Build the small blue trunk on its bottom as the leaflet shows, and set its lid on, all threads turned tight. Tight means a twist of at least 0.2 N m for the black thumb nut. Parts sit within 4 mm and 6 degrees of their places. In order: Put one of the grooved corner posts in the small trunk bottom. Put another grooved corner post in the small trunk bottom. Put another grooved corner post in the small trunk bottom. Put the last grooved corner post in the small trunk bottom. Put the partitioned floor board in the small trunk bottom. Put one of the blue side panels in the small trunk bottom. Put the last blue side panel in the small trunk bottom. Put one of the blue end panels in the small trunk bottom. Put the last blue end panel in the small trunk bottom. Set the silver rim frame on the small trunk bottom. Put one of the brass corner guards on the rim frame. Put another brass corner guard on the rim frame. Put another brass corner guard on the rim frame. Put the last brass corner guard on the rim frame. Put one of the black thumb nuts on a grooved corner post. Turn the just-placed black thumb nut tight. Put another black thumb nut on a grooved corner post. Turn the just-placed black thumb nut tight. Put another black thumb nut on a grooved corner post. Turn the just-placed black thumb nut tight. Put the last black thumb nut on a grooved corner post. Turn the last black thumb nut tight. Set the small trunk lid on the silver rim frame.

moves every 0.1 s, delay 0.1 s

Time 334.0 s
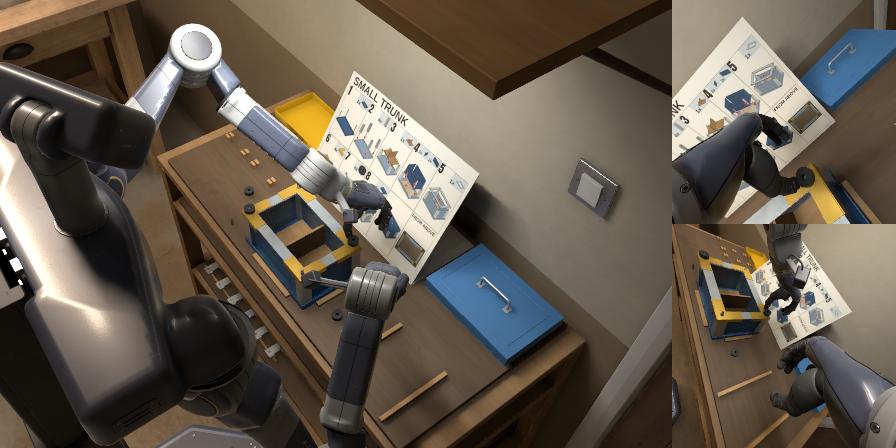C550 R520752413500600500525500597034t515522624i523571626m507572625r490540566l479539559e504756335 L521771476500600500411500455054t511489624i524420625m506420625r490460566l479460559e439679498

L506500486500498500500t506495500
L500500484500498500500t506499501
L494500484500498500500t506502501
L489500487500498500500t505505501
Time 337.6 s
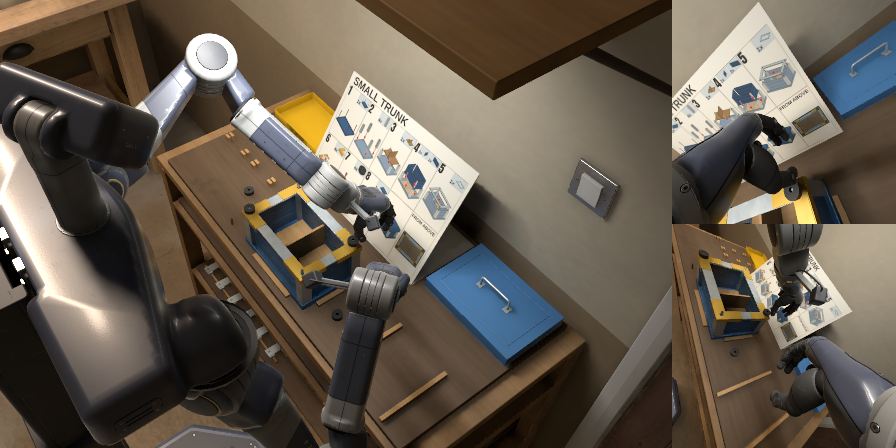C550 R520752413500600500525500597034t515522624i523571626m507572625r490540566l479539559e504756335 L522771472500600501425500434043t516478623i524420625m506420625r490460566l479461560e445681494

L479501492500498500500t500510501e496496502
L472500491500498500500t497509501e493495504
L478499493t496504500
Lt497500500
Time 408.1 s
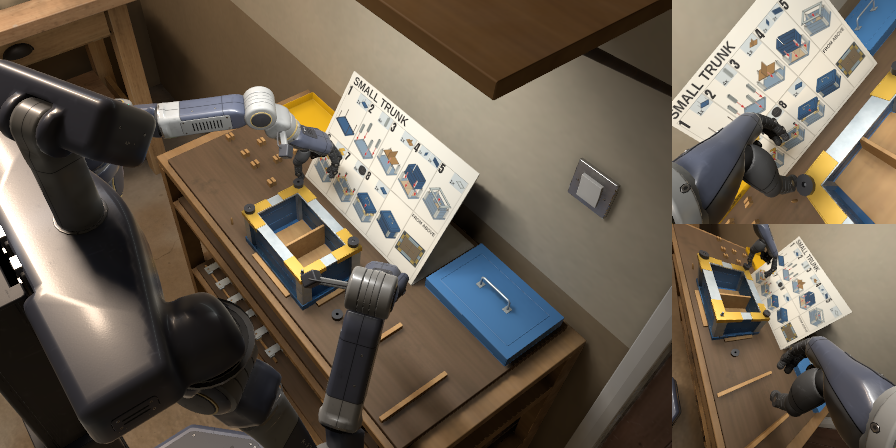C550 R520752413500600500525500597034t515522624i523571626m507572625r490540566l479539559e503756335 L493770515500600500405500470049t511484624i524420626m506420625r490460566l479461560e390724504

L495500485500498500500t507501501
L490500488500497500500t505504501
L488500493500497500500t502505500
L487500498500498500500t500507500
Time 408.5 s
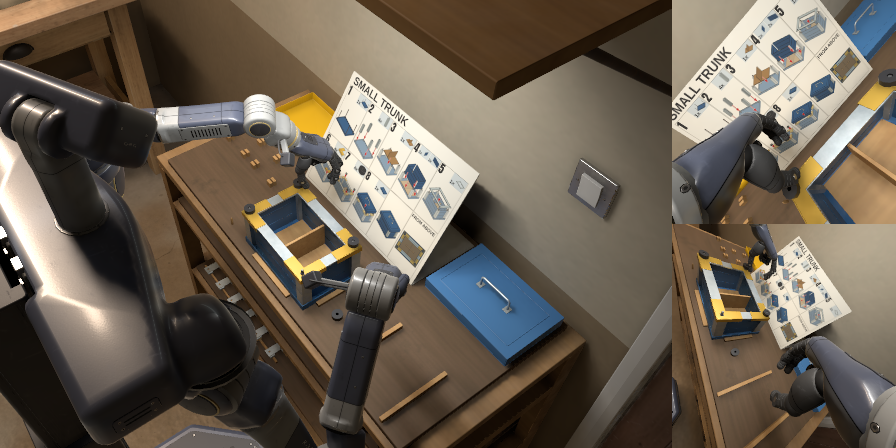C550 R520752412500600500525500597034t515522624i523571626m507572625r490540566l479539559e503756335 L491770510500600500406500467047t519482625i524420626m506420625r490460566l479461560e387726503

L489500503500498500500t498505500
L490500507500497500500t496505500
L492500511t494505500
L495500514500498500500t493503500
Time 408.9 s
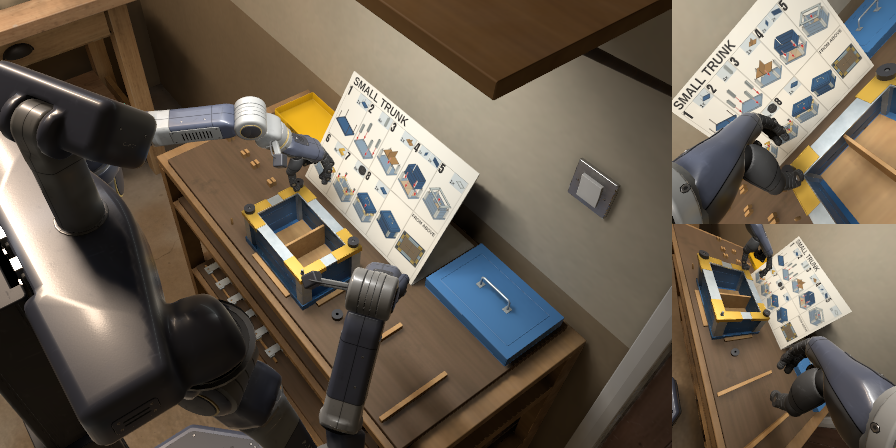C550 R520752412500600500525500597034t515522624i523571626m507572625r490540566l479539559e503756335 L487771511500600500407500463053t521488625i524420626m506420625r490460566l479461560e383727502

L500499514500498500500t492499500e503494504
L504499512500498500500t492496500
L509499507501498500500t495494500
L512499502501498500500t498495500
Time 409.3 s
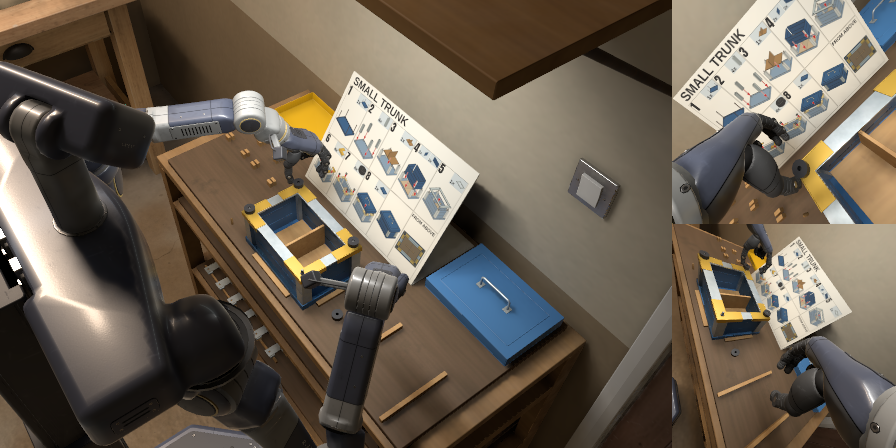C550 R520752413500600500525500597034t515522624i523571626m507572625r490540566l479539559e503756335 L487771517500600500408500460056t512490624i524420626m506420625r490460566l479461560e385725503

L512499497500498500500t501495500
L510499493500498500500t503496500
L507499489500498500500t505497500
L503500487500497500500t506500500
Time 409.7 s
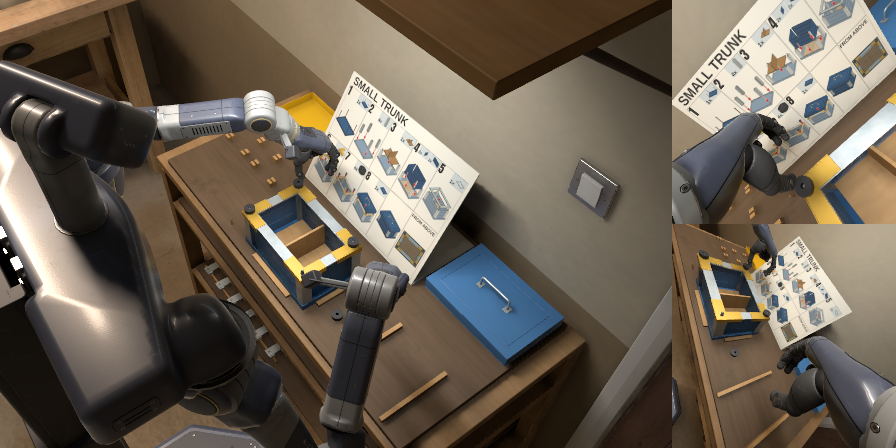C550 R520752413500600500525500597034t515522624i523571626m507572625r490540566l479539559e503756335 L492771516499600500410500457049t509484624i524420626m506420625r490460566l479461560e390725504

L498500485500497499500t507503500
L492500486500498500500t508505501
L488500490500498500500t506508501
L486501495500497500500t503511501
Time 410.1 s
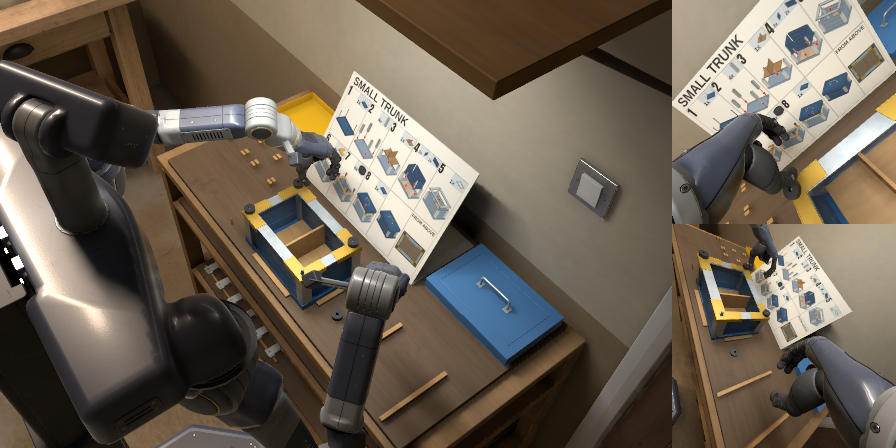C550 R520752413500600500525500597034t515522624i523571626m507572625r490540566l479539559e503756335 L492770511500600500411500454044t518479624i524420626m506420625r490460566l479461560e388727503

L486501501t499511500
L488500506500498500500t497507500e492497499
L491500510500498500500t496504500
L495500511500498500500t496501500
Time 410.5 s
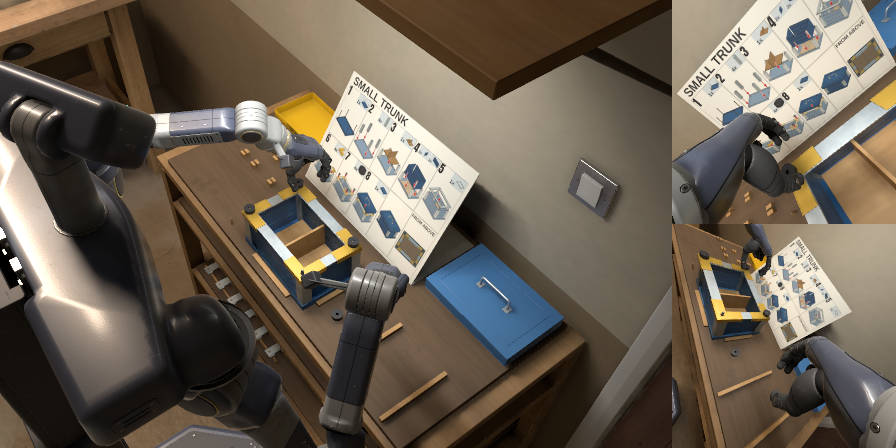C550 R520752413500600500525500597034t515522624i523571626m507572625r490540566l479539559e503756335 L486771512500600500413500451057t519492624i524420626m506420625r490460566l479461560e384727502

L499500511500498500500t496498500
L503499510500498500500t497496500
L508499507500498500500t498494500
L511499504500497500500t499494500
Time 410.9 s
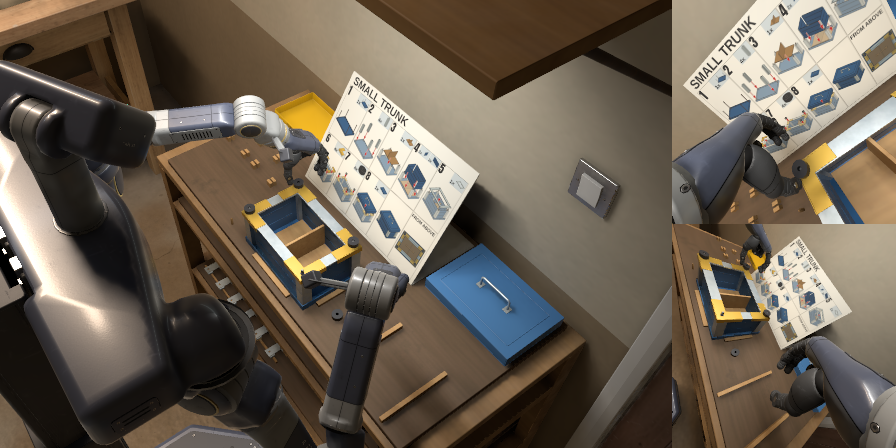C550 R520752413500600500525500597034t515522624i523571626m507572625r490540566l479539559e503756335 L486771518500600500415500448057t513492624i524420626m506420625r490460566l479461560e386727502

L512499499t501493500
L512499495500498500500t504492500
L510499490500497500500
L505499486500497500500t508496501
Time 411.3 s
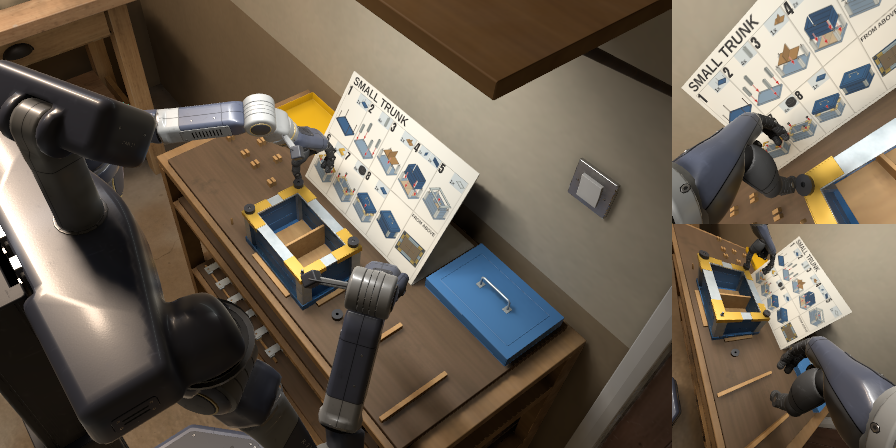C550 R520752413500600500525500597034t515522624i523571626m507572625r490540566l479539559e503756335 L490771518499600500416500446053t509487624i524420626m506420625r490460566l479461560e390726503

L499499484t508500501
L494500484500498500500t507503501e497502499
L490501488500497500500t505507501e494502498
L487501494500497500500t502509501e492503497
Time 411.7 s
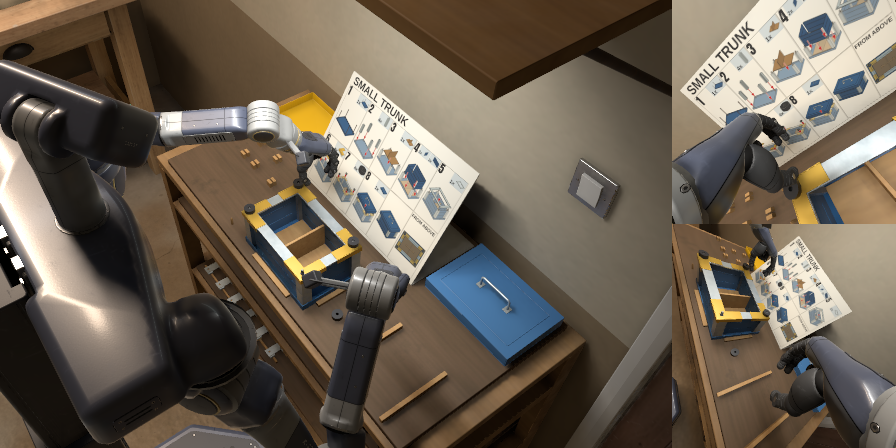C550 R520752413500600500525500597034t515522624i523571626m507572625r490540566l479539559e503756335 L492771513500600500418500443044t517478624i524420626m506420625r490460566l479461560e391727503

L482500496500497500500t499508500e486503496
L474500494500498500500t497507500e479504494
L478500494500499500500t496503500e481503494
L490499496t497499500
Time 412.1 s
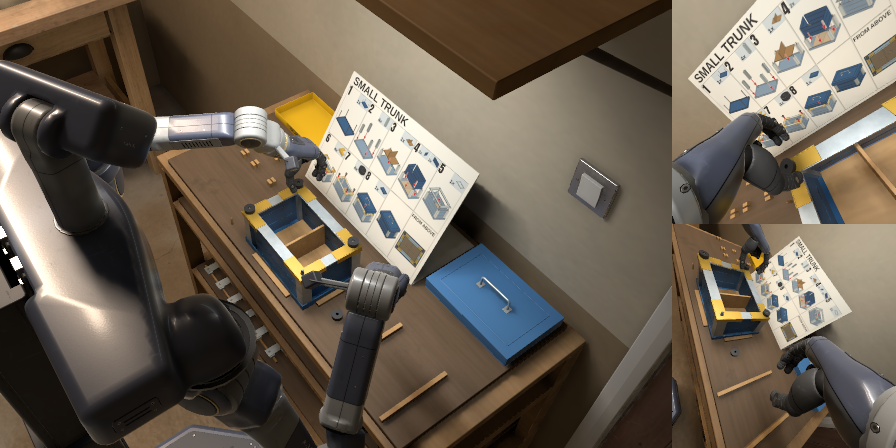C550 R520752413500600500525500597034t515522624i523571626m507572625r490540566l479539559e503756335 L482771510500600500420500439054t518489625i524420626m506420625r490460566l479461560e382729500

Lt497498500
hold
hold
hold
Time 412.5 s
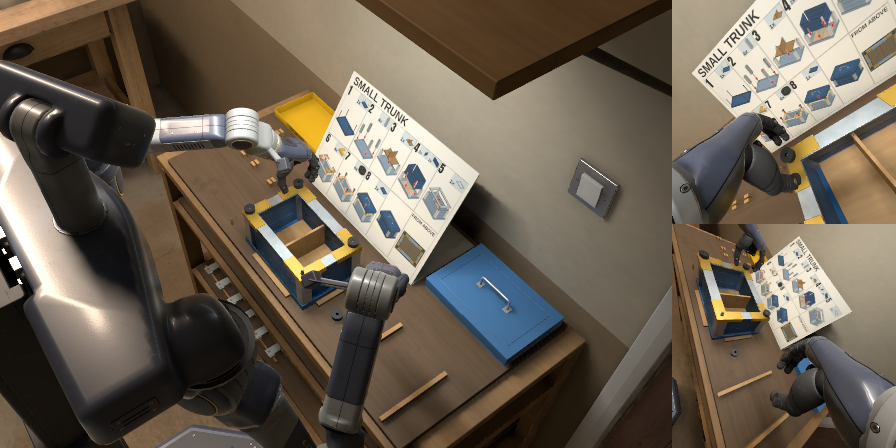C550 R520752413500600500525500597034t515522624i523571626m507572625r490540566l479539559e503756335 L481771510500600500421500439053t515487625i524420626m506420625r490460566l479461560e382729500

L506499511500499500500
L512499521500498499500
L510499520500498499500
L506499513501498500500
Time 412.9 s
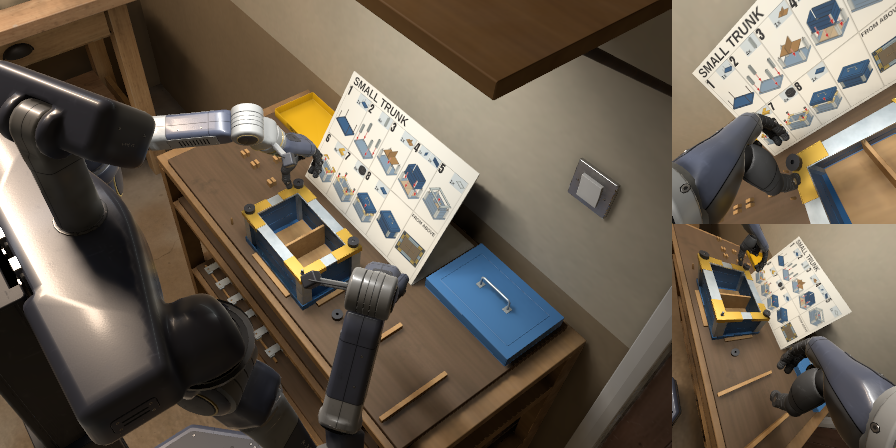C550 R520752413500600500525500597034t515522624i523571626m507572625r490540566l479539559e503756335 L484771516500600500422500438055t514490625i524420626m506420625r490460566l479461560e385728501

L508499508501497500500t502496500
L511499504t502494500
L513499499500498499500t504493500
L513499494500497499500
